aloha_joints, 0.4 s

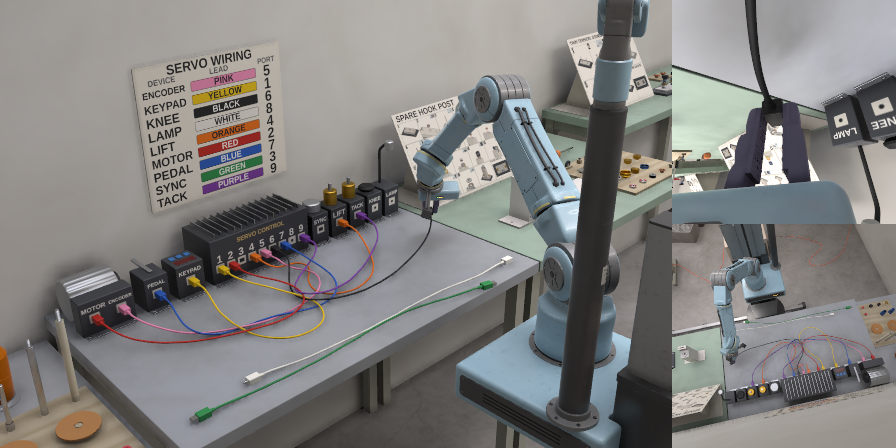R joints 23 46 7 91 -44 27 45, 661 -233 883, 33 -27 -90, 63 78 0, 16. Torso joints 501. Base. Camera -606 1180 1705, 69 -59 -41, -66 -75 -3
[0.403, 0.804, 0.126, 1.591, -0.773, 0.468, 0.790, 0.22, 0.501, 0.000, 0.000, 0.000]

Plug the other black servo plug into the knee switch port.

[0.597, 0.919, 0.455, 1.432, -0.802, 0.541, 0.229, 0.00, 0.501, 0.000, 0.000, 0.000]
